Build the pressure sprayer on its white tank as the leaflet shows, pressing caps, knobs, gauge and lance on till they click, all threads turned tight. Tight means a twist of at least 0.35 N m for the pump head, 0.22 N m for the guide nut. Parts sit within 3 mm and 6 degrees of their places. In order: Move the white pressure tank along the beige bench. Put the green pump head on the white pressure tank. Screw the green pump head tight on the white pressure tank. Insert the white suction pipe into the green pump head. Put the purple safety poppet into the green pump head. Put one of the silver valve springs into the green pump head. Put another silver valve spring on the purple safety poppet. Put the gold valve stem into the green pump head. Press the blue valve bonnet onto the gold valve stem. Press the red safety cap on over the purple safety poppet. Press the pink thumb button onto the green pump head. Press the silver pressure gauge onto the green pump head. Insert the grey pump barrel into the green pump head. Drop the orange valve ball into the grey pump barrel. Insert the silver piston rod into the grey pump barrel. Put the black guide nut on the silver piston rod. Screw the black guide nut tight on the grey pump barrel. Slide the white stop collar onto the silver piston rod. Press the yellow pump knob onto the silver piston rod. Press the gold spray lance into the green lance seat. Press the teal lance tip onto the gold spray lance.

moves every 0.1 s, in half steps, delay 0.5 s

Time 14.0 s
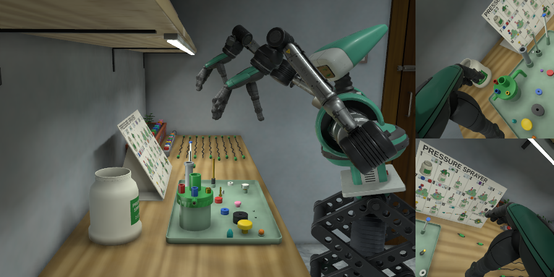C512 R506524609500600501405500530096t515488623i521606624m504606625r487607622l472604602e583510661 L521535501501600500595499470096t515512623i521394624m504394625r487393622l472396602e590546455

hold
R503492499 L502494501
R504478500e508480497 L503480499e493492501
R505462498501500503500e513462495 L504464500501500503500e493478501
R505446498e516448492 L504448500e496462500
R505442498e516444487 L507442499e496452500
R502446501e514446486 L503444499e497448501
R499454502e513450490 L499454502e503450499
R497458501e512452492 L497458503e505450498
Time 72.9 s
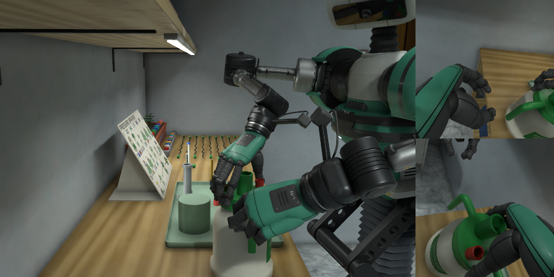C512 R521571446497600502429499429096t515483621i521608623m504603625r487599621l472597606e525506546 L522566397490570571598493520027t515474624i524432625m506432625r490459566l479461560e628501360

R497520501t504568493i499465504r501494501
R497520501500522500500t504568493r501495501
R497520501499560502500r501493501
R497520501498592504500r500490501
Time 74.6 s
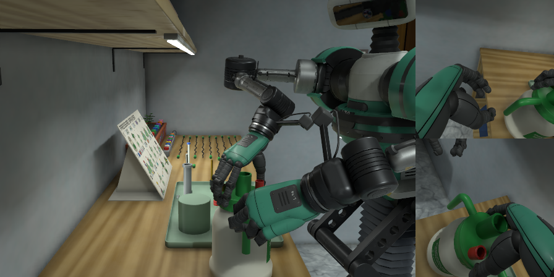C512 R521571445498600502418500442096t506490622i523606624m505606625r488602621l472599605e525509542 L522566397490570571598493520027t515474624i524432625m506432625r490459566l479461560e628501360

R497522507
hold
hold
R500510506500506496500t509544502i497477504m499484501r499493502
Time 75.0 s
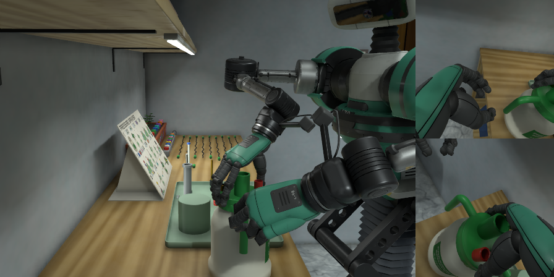C512 R522571444497600501413498451096t499491621i524606624m506607625r488604621l472599605e525509540 L522566397490570571598493520027t515474624i524432625m506432625r490459566l479461560e628501360

R498502506499506493500t502510503i499495502m500496501r500498500
R498500504498504495500t499499500i500500499m500501500r500501500
R498498504t499499499i500500499m500501499r500501500l500501499
R501478503t499500499i500501499m500502498r500502500l500502499
R501454503t500499499i500502499m500502498r500503500l500503498
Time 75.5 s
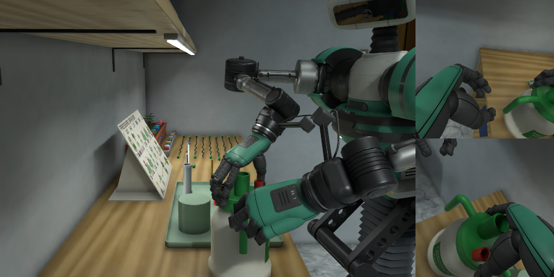C512 R521571445497600502413498450096t501491621i525606624m506607625r489604621l472599605e525509540 L522566397490570571598493520027t515474624i524432625m506432625r490459566l479461560e628501360

R500430500t502494499i499507496m499506496r500509497l499509495e502464505
R500422500t507489496i497510493m498509494r500511494l500514490e504460502
R500430500t507491497i497507496m498506497r499508495e504468502
R500450500t509494498i498502499m499501500r499503498e503478503
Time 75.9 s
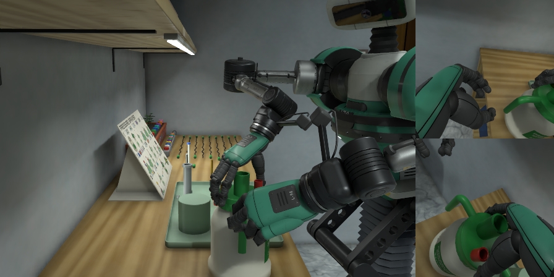C512 R521571445500600501413501451096t501488621i525608622m507609624r488606621l472599605e525510541 L521566397490570571598493520027t515474624i524432625m506432625r490459566l479461560e628501360

R500474500i499499502m499499501l499504497
Rt506500499
hold
hold
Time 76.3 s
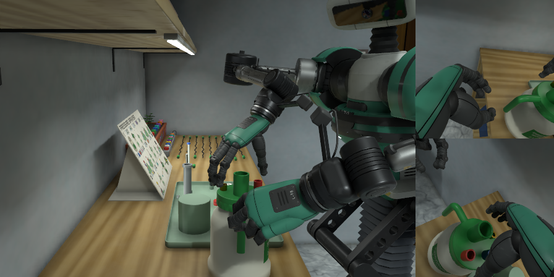C512 R521559445500600501412501452096t503482619i524615618m506616619r488614618l472606601e525504542 L522566397490570571598493520027t515474624i524432625m506432625r490459566l479461560e628501360

Rt501500500
R500500500t500501501i500498501m500499501r500498500
Rt500504503i501495503m501497502r500477504l500492505
Rt500507505i502492505m502493504r501440491l503460511
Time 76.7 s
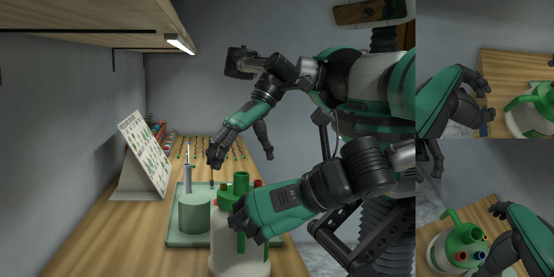C512 R521552445500600501412501452096t514477617i522617618m504617619r488617616l472613596e526501542 L522566397490570571598493520027t515474624i524432625m506432625r490459566l479461560e628501360

Rt500509505i502492505m502491505r502430462l506433491
Rm501493504r502455452l506439461
Rr502485464l504470457
Rr501498485l501494476
hold
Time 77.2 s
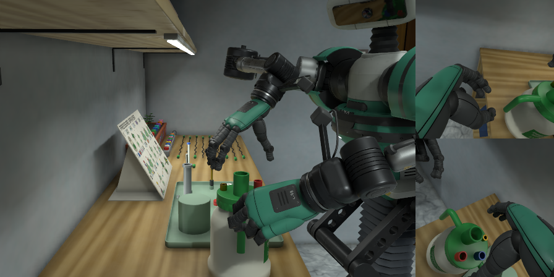C512 R521553445500600501412501452096t515480619i522613620m505615621r488601619l472607600e526501542 L522566397490570571598493520027t515474624i524432625m506432625r490459566l479461560e628501360

R499496497t500503501i500493501m500497500r500500497l500501495
R491476485498500499500t500508501i500487501m500491500r500500498
R485456474497498501500t500512501i500485501m500488500
R485466474t500512500i500487500m500488500
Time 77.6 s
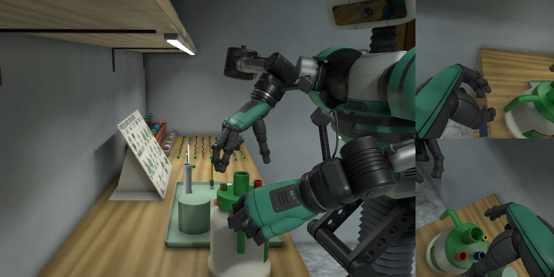C512 R521553445500600501412501452096t515488623i524606624m506607625r490541570l478538566e526501542 L522566397490570571598493520027t515474624i524432625m506432625r490459566l479461560e628501360

R487490484t500511500i500487500m500488500l501500500
Rt500512500i500488500m500488500
Rt500513500i500495500m500488500
R500500500t500505500i500496500m500495500
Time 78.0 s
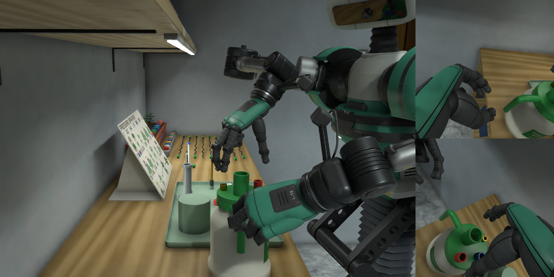C512 R520550443501600500412501452089t515494624i524596625m506600625r490540566l478539560e526500540 L522566397490570571598493520027t515474624i524432625m506432625r490459566l479461560e628501360

Rt500503500i500498500m500495500
Rt500499500i500499500m500499500
Rt501515498i499493499m500492498r500500499l500500499
Rt500501500i500499500m500498500r500500501l500500499
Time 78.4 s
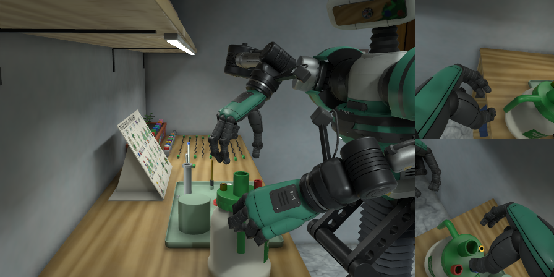C512 R518547440500600500413500451058t515509624i524579625m506585625r490540566l479539560e526500539 L522566397490570571598493520027t515474624i524432625m506432625r490459566l479461560e628501360

Rt501511498i500495499m500494499r500500499
Rt500495501i501503501m500502501r500500501l500500501
hold
hold
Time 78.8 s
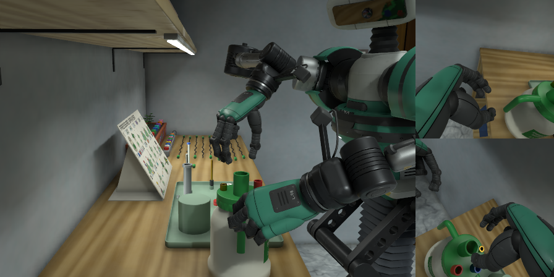C512 R518547440500600500413500451050t515513624i524577625m506579625r490540566l479539560e526500539 L522566397490570571598493520027t515474624i524432625m506432625r490459566l479461560e628501360

R503510503
R504520506
R508530507
R508536507
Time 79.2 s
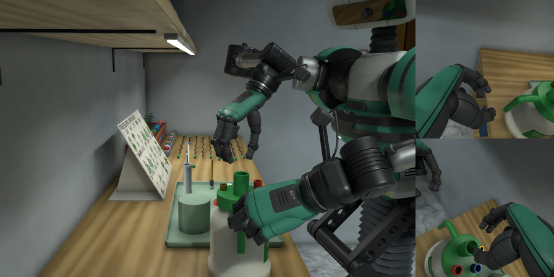C512 R518547440500600500413500451040t515520624i524575625m506575625r490540566l479539559e526500539 L522566397490570571598493520027t515474624i524432625m506432625r490459566l479461560e628501360

R507540505e498508504
R501538503e499512497
R502530501e499510497
R502522501 L500500500
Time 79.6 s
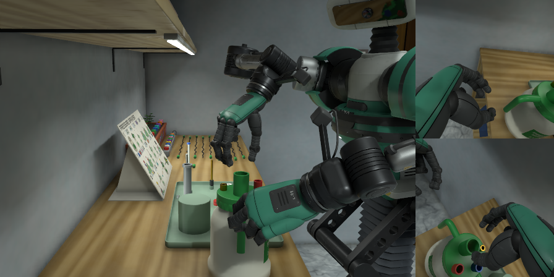C512 R518549441500600500413500451045t515516625i524577626m506577625r490540567l479539560e526501539 L522566397490570571598493520027t515474624i524432625m506432625r490459566l479461560e628501360

R500510500
R500504500
hold
hold
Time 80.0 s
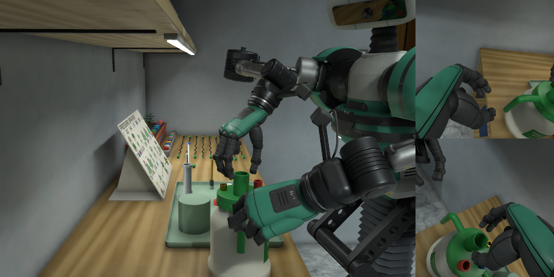C512 R519557442500600500413500451046t515516625i524577626m506577625r490540567l479539560e525504540 L522566397490570571598493520027t515474624i524432625m506432625r490459566l479461560e628501360

hold
Rt500507500i500493500m500495500
Rt500513500i500487500m500489500
Rt500513500i500491500m500488500
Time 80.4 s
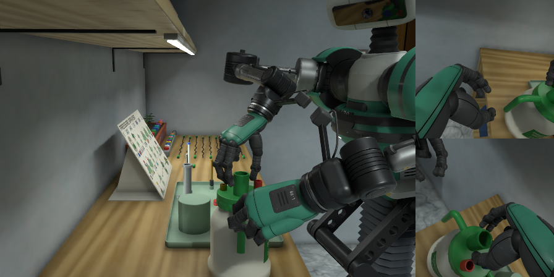C512 R519560442500600500413500451046t515516625i524577626m506577625r490540567l479539560e525504540 L522566397490570571598493520027t515474624i524432625m506432625r490459566l479461560e628501360

Rt500502500i499493500m500495500
Rt500503499i499496499
Rt501517495i499490497m500494497r500500498l500500498
Rt503530490i498485495m500488495r500500497
Rt504538485i497481493m500484493r500500497l501500497
R500492500i497481493r500500497
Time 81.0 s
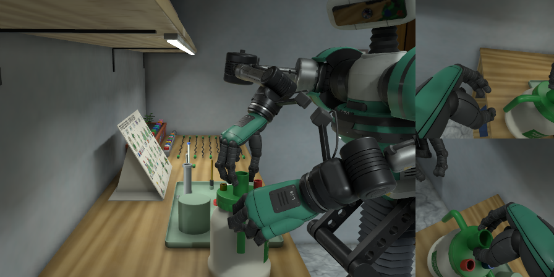C512 R520560442500600500413500451029t515524625i524567626m506567626r490540567l479539560e525504540 L522566397490570571598493520027t515474624i524432625m506432625r490459566l479461560e628501360

R498482499500498500500i497480493r500500497l501501497
R495476496500490500500m499484493r500500497
R492482493500480500500i496481493r500500497l500500498
R491488490500472500500r500500497l500500498
R489492489500468500500
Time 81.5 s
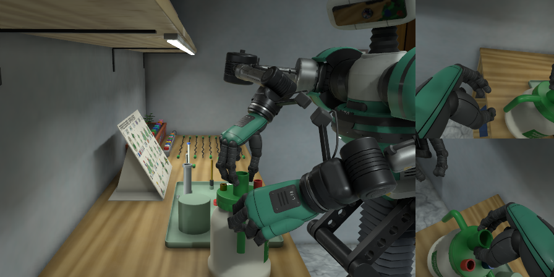C512 R520560442500600500413500451026t515526624i524566626m507567625r490540563l479539557e525504540 L522566397490570571598493520027t515474624i524432625m506432625r490459566l479461560e628501360

R489494489500468500500t504535486r500501498l500501498
R492498488500468500500
R493500491500470500500
R494498493500478500500r499501499l500501499e500500504
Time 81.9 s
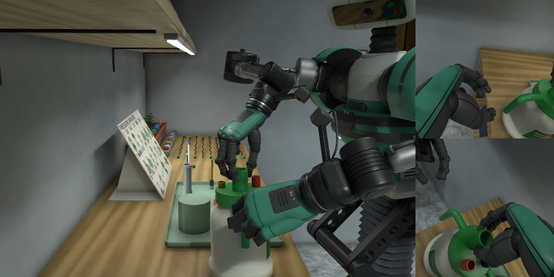C512 R518557441500600500417500444025t515526624i525565626m506567625r490540560l479540554e525504541 L522566397490570571598493520027t515474624i524432625m506432625r490459566l479461560e628501360

R495502496498486499500e500500504
R499506497
R502512501t505536486r500501499
R502510501
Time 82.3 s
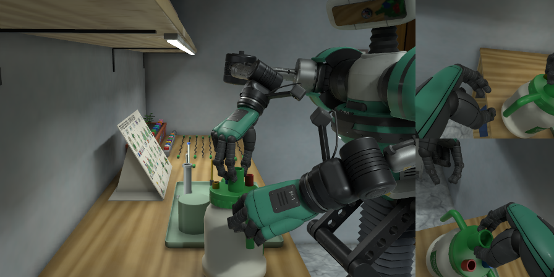C512 R516556438500600500432500426025t515526624i525565626m506567625r491541558l479541552e525506543 L522567397490570571598493520027t515474624i524432625m506432625r490459566l479461560e628501360

hold
hold
hold
hold
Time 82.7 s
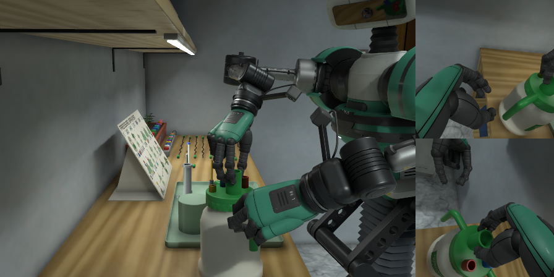C512 R516558437500600500439500421025t515526624i525565626m506567625r490542557l478542551e525507544 L522567397490570571598493520027t515474624i524432625m506432625r490459566l479461560e628501360

R500504500t502519495i498490497m500491497
Rt499500500i500499500m500499500
Rt500499500i500501500m500501500
Rt500499500i500501500m500502500
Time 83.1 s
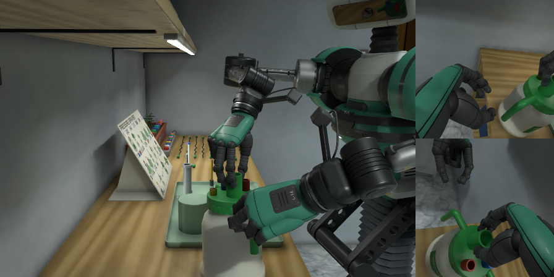C512 R516559437500600500439500421025t515526625i525565626m506567625r490542556l478542551e525507544 L522566397490570571598493520027t515474624i524432625m506432625r490459566l479461560e628501360

Rt500499500i500502500m500502500
Rt500498500i500502500m500503500
Rt500493499i499508499m500508500r500500503l500499501
Ri498509499r500499504l500498505
Rt500496500m500504500r500497504l500499504
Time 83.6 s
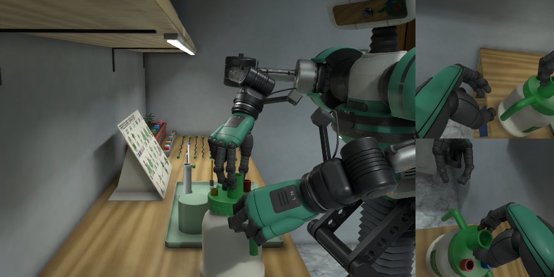C512 R516559437500600500439500421029t516523625i525567626m507568625r490542556l478542551e525507543 L522566397490570571598493520027t515474624i524432625m506432625r490459566l479461560e628501360

Ri499501500r500499505
R500494500r500499505l501500502
R500484500t500501500i500498500r500500504
R500466500l500500502
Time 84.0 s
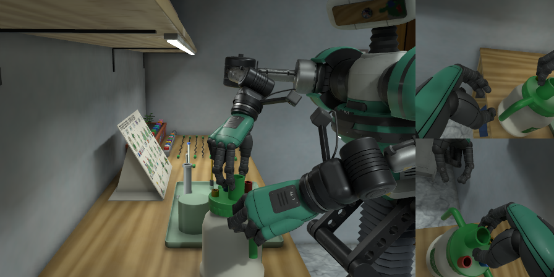C512 R516560437500600500439500421037t516521625i525572626m507572625r490542557l478541551e525507543 L522567397490570571598493520027t515474624i524432625m506432625r490459566l479461560e628501360

R500444500r500500501l500500502
R502446501r500500501
R502468501
R500492500l500499501
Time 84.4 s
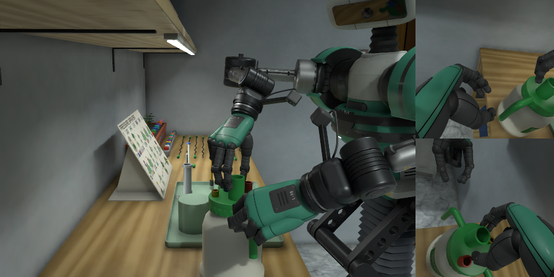C512 R516559437500600500439500421045t515516625i523577625m507576625r490540564l478540556e525507544 L522567397490570571598493520027t515474624i524432625m506432625r490459566l479461560e628501360

hold
hold
R495500528t499503500i500497500m500497500l501500500e503492525 L501504518
R487502557t499509500i500492500m500492500 L505508536504498502500
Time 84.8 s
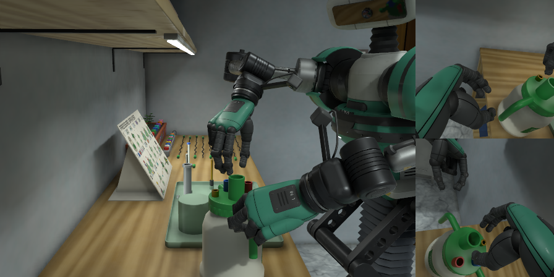C512 R516550437500600500439500421044t516517625i524577625m507576625r490540566l478540558e525504544 L522566397490570571598493520027t515474624i524432625m506432625r490459566l479461560e628501360

R479502589t500512500i500488500m500488500 L508514553510496502500
R475506604500498500500t500502500i500497500m500498500 L511518558516492502500
R472504610t501509498i500495499m500495498r500500499l500500499 L508516549516492502500
R473506608502496501500t500502500i500497500m500497500r500501500l500500501e534508601 L505512535512494503500
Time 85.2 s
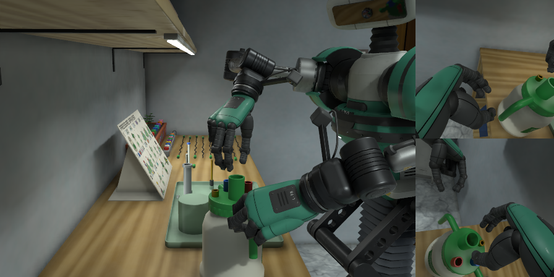C512 R516549438500600500439500421044t516517625i524577625m507576625r490540566l478539559e526503545 L522567397490570571598493520027t515474624i524432625m506432625r490459566l479461560e628501360

R474506606t500503500i500496500m500496500r500501500l500500501 L504506517
R472508605t500504499i500498500r499500500l500500501
R473510608501498498500t501519494i499491497m499492497r500500498l500500498
R475512609t500502500i500499500m500499500r500499500l500500499
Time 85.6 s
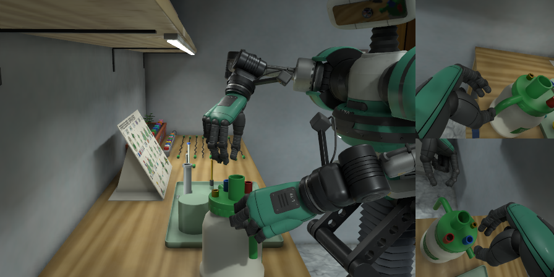C512 R511550456500600500439500421027t515526625i524568625m507568625r490540566l479539559e529505564 L523570407487564576597493523027t515474624i524432625m506432625r490459566l479461560e628504360

R475512609500498500500t501509497i499494499m500494498r500500499l500500498
R476512607500498500500t499490503i501504502m500503502r500500501l500500501e564506565 L500500500
R476512607501496498500 L500500500
R476510607
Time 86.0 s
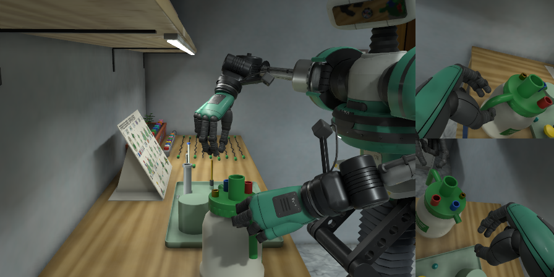C512 R505552477499600500441500420016t515532623i524563625m507563625r490541566l479539560e539508584 L523571410485561578597493525027t515474624i524432625m506432625r490459566l479461560e628504360

R475512609t500497501i500501500
R475508609502498501500
R477508609
R477506609500496500500
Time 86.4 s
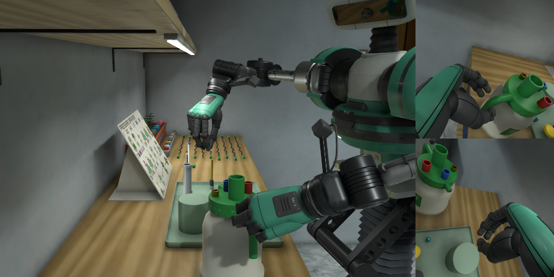C512 R500554499500600500442499419009t515536623i523560625m506560624r490540565l478539559e552510598 L523571411485561577597493525027t515474624i524432625m506432625r490459566l479461560e628505360

R478506608
R478504608
R478504608502498501500
R477502609502496501500
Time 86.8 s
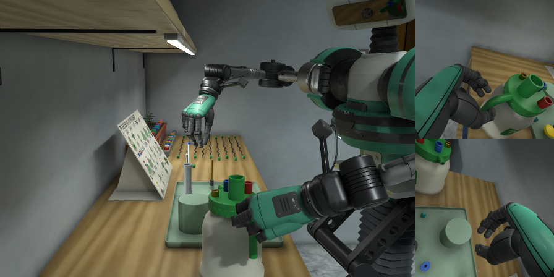C512 R495556518500600500443500418017t515531624i524562625m506562625r490540566l478539559e562512605 L523571411485561577597493525027t515474624i524432625m506432625r490459566l479461560e628505360

R477500609
R477500609
R478500608500498500500
R479502604
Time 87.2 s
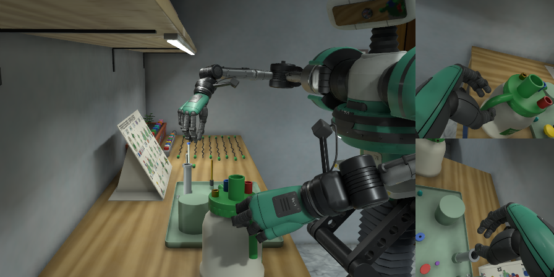C512 R491557540500600500444500417017t515531624i524562625m506562625r490540566l478539559e572512610 L523571411485561577597493525027t515474624i524432625m506432625r490459566l479461560e628505360

R483512577
R489518547
R496514520
R500506506
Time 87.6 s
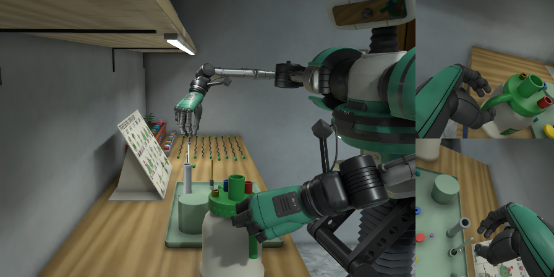C512 R485558565500600500446500416017t515531624i524562625m506562625r490540566l478539559e577512611 L523571411485561577597493525027t515474624i524432625m506432625r490459566l479461560e628505360

hold
hold
hold
R501506498 L500502504t500499500i500501500m500501501
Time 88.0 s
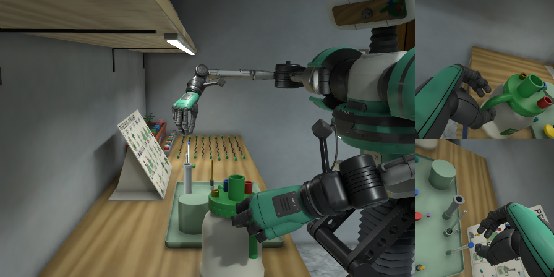C512 R482560580500600500446500416017t515531624i524562625m506562625r490540566l478539559e576513611 L523571411485561577597493525027t515474624i524432625m506432625r490459566l479461560e628505360

R501514498 L499506508t501485496i499507498m500506498r500500499l500500499
R503524497 L497510512t500498500i500502500m500501500r500501500l500501500
R503528497 L497510514502498501500t501491498i500504499m500505499r500500499l500500499
R503528497 L498510514t503473488i498514495m500514494r500500498l500499498
R503528499 L498510514t500498500i500501500m500501500r500499500l500499500
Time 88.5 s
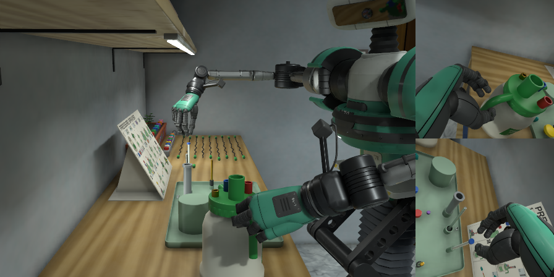C512 R482561580500600500446500416017t515531624i524562625m506562625r490540566l478539559e576513611 L523571411485561577597493525027t515474624i524432625m506432625r490459566l479461560e628505360

R500522500 L499508513t499511503i501495502m500496502r500500501l500500501
R498518499 L499510513t498514504i501493503m500495503
R497510501 Lt498512503i501495502
Lt500503501
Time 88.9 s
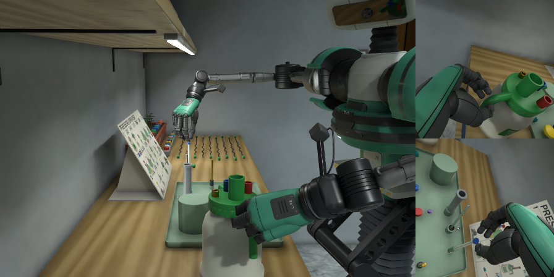C512 R483566579500600500446500416017t515531624i524562625m506562625r490540566l478539559e576513611 L523573413484561578596493525012t516464622i523438624m506437624r490460565l479461559e627506360

Lt500498500i500501500m500501500
Li500502499m500501499
hold
L500500500
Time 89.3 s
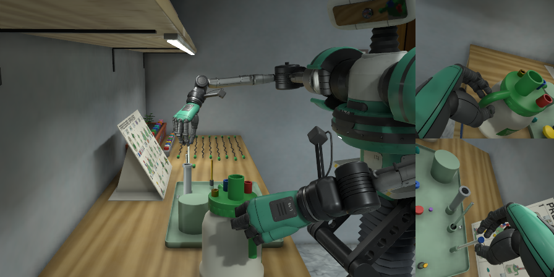C512 R483570579500600500446500416017t515531624i524562625m506562625r490540566l478539559e576513611 L523575415484561578596493525023t515472625i524434626m506434626r490460566l478461559e626508359

Rt500504500i500497500m500497500
Rt500506500i500495500m500495500
Ri500495500m500495500
Rt500505500i500495500m500495500
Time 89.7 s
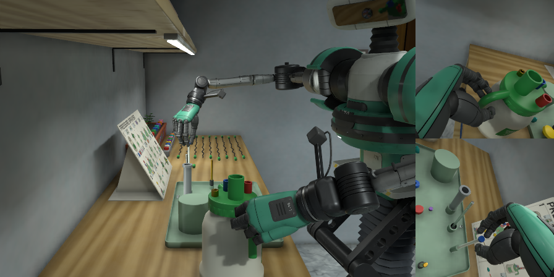C512 R483570579500600500446500416017t515531624i524562625m506562625r490540566l478539559e576513611 L523575415484561578596493525022t515472625i524435625m506435625r490460566l478461559e625508359

Rt500503500i500494500m500494500
Rt500502499i500499499m500499499
Rt501507497i499498498m500498498r500500499l501500499
Rt501511496i499497498m500497497r500500497l501500497
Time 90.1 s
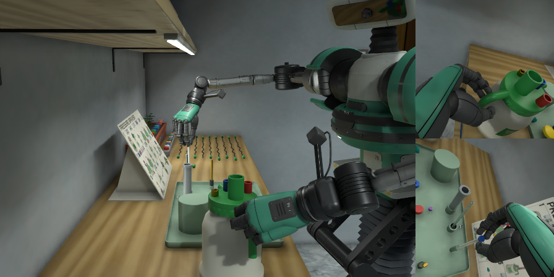C512 R483570579500600500446500416008t515536625i524558626m506558626r490540566l478539559e576513611 L523575415484561578596493525022t515472625i524435625m506435625r490460566l478461559e625508359

Rt501509497
R501492498r500500497l501500497
R501480498r500500497
R500458500m500497499l500500498
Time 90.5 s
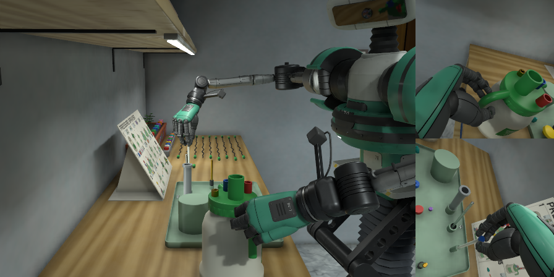C512 R483570579500600500446500416005t515536624i524557625m506556625r490540566l479539559e576513611 L523575415484561578596493525022t515472625i524435625m506435625r490460566l478461559e625508359

R501438498r500500497l500500498
R507422488
R514420471501498498500i498495499r500501497l500501498
R525440443
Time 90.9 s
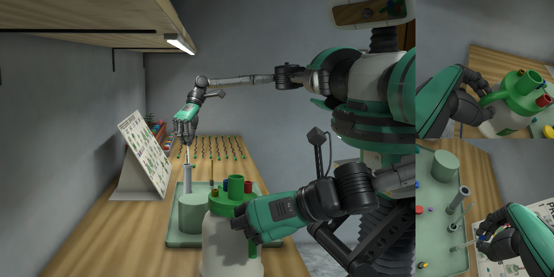C512 R483568579500600500446500416004t515538624i524557625m506556625r490540562l479539556e576513611 L523575415484561578596493525022t515472625i524435625m506435625r490460566l478461559e625508359

R535466415
R539482399500502500500i499495498r500501498l500501499
R536484396500504500500
R532480396498504499500
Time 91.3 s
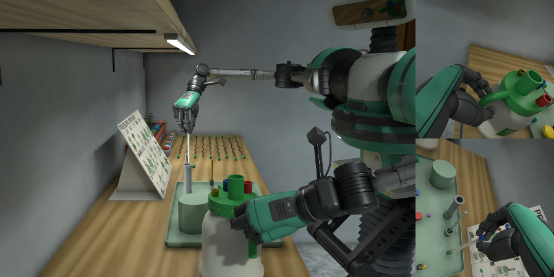C512 R484554577500600500447500416004t515538624i524557625m506556625r490540559l479540553e577512611 L523575415484561578596493525022t515472625i524435625m506435625r490460566l478461559e625508359

R528480395498504499500t501507498r499502499l500501499
R524478393500504500500
R522476394500506500500
R519472395
